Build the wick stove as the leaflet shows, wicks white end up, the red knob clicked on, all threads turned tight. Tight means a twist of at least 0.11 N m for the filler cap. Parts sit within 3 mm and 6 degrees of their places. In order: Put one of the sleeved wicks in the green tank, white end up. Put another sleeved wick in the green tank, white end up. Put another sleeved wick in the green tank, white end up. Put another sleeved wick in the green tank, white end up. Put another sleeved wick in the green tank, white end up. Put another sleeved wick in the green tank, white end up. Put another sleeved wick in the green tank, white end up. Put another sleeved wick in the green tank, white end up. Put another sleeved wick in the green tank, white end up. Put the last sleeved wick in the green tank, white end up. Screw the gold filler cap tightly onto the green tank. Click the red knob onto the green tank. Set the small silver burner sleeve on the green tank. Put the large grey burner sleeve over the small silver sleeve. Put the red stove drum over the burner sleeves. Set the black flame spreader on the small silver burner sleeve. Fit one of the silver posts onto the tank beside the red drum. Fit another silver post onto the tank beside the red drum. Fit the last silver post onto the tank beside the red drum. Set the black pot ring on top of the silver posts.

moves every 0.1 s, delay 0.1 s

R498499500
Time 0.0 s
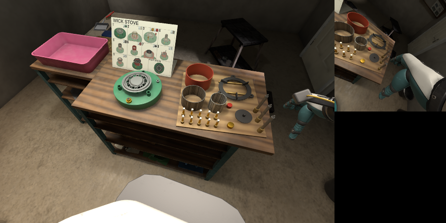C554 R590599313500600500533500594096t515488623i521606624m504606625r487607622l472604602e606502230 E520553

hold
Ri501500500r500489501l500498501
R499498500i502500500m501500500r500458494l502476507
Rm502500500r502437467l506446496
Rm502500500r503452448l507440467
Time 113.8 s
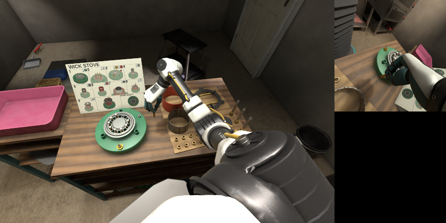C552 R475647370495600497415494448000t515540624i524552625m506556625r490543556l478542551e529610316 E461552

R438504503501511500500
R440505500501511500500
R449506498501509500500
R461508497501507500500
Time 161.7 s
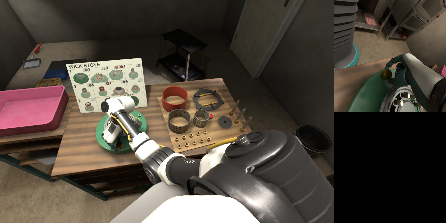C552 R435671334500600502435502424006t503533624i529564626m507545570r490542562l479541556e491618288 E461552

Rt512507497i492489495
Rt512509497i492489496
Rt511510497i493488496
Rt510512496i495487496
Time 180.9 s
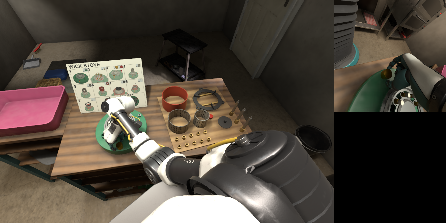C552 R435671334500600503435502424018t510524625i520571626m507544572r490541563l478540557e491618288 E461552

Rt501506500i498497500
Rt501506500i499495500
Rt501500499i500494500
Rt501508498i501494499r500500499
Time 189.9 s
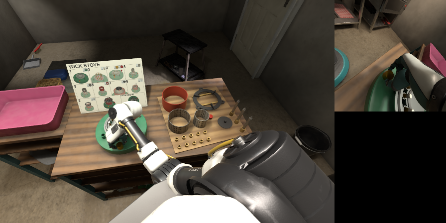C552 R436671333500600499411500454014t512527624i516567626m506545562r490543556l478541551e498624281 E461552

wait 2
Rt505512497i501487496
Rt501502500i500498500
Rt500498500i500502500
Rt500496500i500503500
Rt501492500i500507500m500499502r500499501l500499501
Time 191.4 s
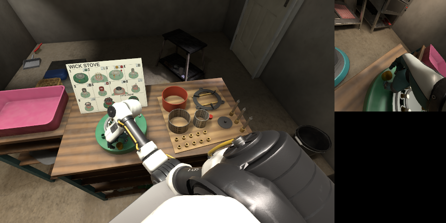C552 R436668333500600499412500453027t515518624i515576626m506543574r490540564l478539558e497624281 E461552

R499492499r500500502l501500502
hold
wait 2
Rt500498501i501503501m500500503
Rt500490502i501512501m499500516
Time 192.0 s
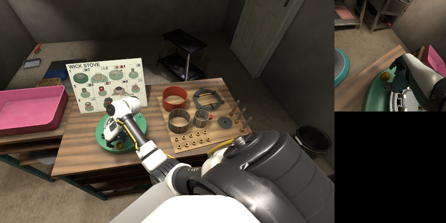C552 R436666333500600499412500453027t515518624i515576626m506543574r490540566l479539560e497623281 E461552

Rt500480501i504521500m498517538
Rt501475499i506520499m499549546
Rt501481497i505515498m500560531
Ri505509498m502539510
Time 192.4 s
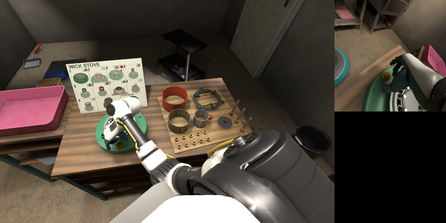C552 R436666333500600499412500453067t515498626i519597626m504562615r490540566l479539560e497623281 E461552

Rm502519500
Rm501507499
hold
R501498499t500506501i500497501m500497500
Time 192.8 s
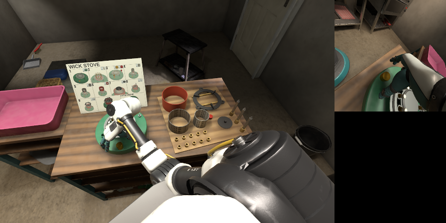C552 R436666333500600499412500453096t515488623i524606624m506605626r490540566l479539560e497623281 E461552

R508493505500502501500t500516501i500488501m500488500
R518488514501504501500t500515501m500488500
R532486526501507501500t499512500i500489500m500489500
R544489534501509501500t499512500i500489500m500488500
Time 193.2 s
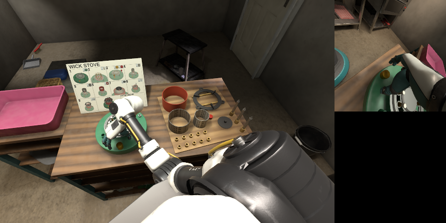C552 R439664335500600499411499455078t516502625i524595626m506595625r490540566l479539560e500624283 E461552

R553492538501510501500t500514500i500489500m500488500
R556495538500510500500t500511500i500490500m500488500
R557496537500510499500t500503500i500490500m500490500
R558498536499511498500t500502500i500495500m500495500
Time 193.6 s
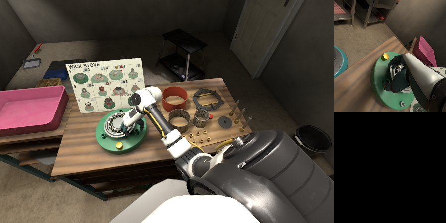C552 R457661349499600500406499466049t515517625i524581626m506581625r490540566l479539560e519625293 E461552

R558498535499512498500t500498500i500499500m500499500
R560499535498512498500t500505499i500498499m500498499r500500499l500500499
R560498533498513499500t500501500i500498500m500499500r501500500l500500499
R562498532498514499500t500505499i500496499m500497499r500500499
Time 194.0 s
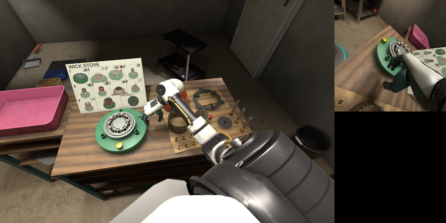C552 R480661363501600499402501481043t515518624i524576625m506575625r490540566l479539559e541619303 E461552

R562498531499515499500t500501500i500499500m500499500r500500501l500500501
R562498530499516499500t500499500
R563498529499517499500t500498501
R563498527500518500500
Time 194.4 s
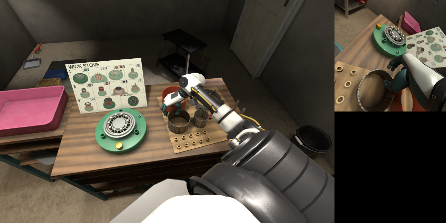C552 R504660375502600496400502500038t515521624i524574625m506573625r490540566l479539560e561607308 E461552

R564500525501519500500
R564503523502519500500
R566507519502520500500
R565512514503519500500
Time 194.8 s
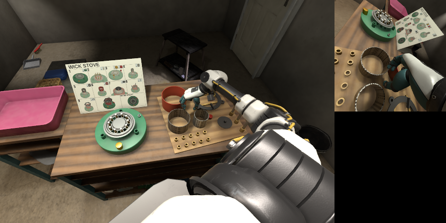C552 R528661386501600496403502525040t515519625i524574625m506574625r490540566l478539560e575594310 E461552

R562519505503519500500
R556526497503517500500
R543529491502513499500
R527527489501508499500
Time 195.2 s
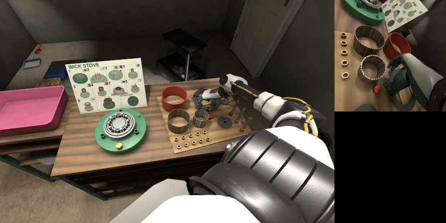C552 R552668389499600499412500548040t515519625i524574625m506574625r490540566l478539560e583586308 E461552

R512518492
hold
hold
hold
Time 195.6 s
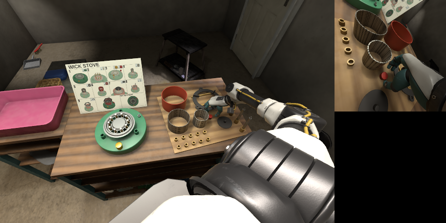C552 R560676387500600500416500554040t515519625i524574625m506574625r490540566l478539560e583588306 E461552

hold
R499498498500501500500
hold
R499500499
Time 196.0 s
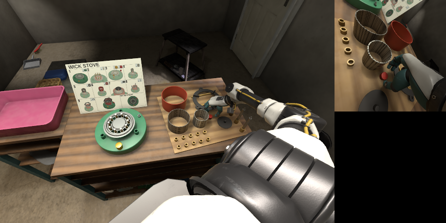C552 R560676386500600500416500555040t515519625i524574625m506574625r490540566l478539560e583588306 E461552

R498504500
R498510500
R498513500
R498513499
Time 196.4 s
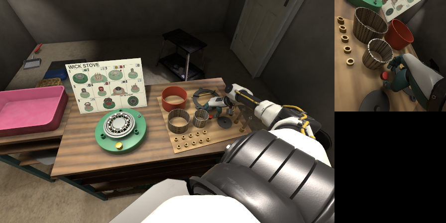C552 R559679387500600500416500555040t515519625i524574625m506574625r490540566l478539560e582591306 E461552

R498511499
R499508498
R499504499
hold
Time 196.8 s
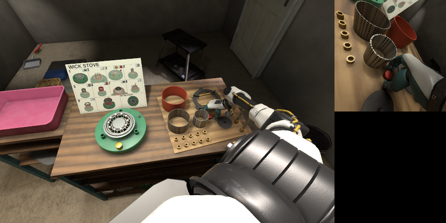C552 R559684387500600500416500555040t515519625i524574625m506574625r490540566l478539560e577595306 E461552

hold
Rt500507499i500495500m500496500
hold
Rt500506500i500495500m500496500
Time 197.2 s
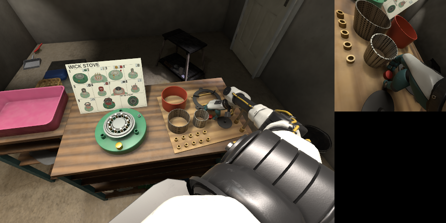C552 R559684387500600500416500555033t515523624i524571625m506571625r490540566l478539560e577596306 E461552

Rt500503500i500495500m500496500
Rt500503500i500496500m500496500
Rt500504500i500495500m500496500
Rt500499500i499500500m500496500
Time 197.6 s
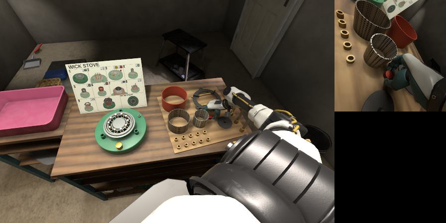C552 R559684387500600500416500555024t515527624i524566625m506566625r490540566l478539560e577596306 E461552

Rt500501500i500499500m500501500
Rt501506498i500497499m500499499r500500499l500500499
Rt501511498i500495499m500497499r500500497l501500497
Rt501511498i499495499m500496499
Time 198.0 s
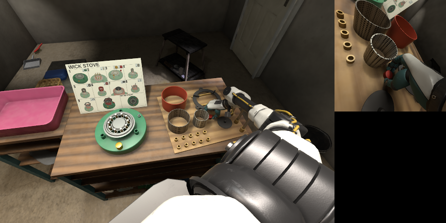C552 R559684387500600500416500555023t515528624i524565625m506566625r490540566l478539559e577596306 E461552

Ri499494499m500495499r500500497l501501497
Ri499493498r500500497l501500497
Rt501510497m500495498r500500497l500500498
Rr500500497l500500498
